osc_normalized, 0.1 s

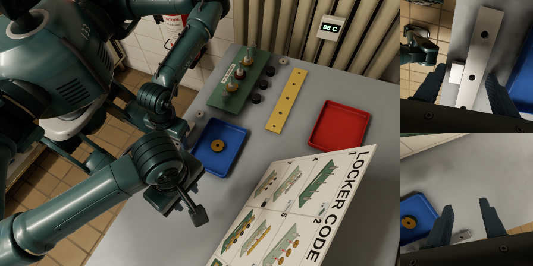R 487 -166 126, 0 1 -100, -25 -97 -1, 38. L 345 -16 17, -1 0 -100, 100 -4 -1, 59. Base. Camera 650 -254 655, -33 39 -86, 89 44 -14

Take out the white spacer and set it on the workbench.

[0.000, 0.000, 0.000, 0.000, 0.000, 0.000, 0.30, 0.016, 0.063, 0.071, 0.000, 0.000, 0.000, -0.07, 0.000, 0.000, 0.000]
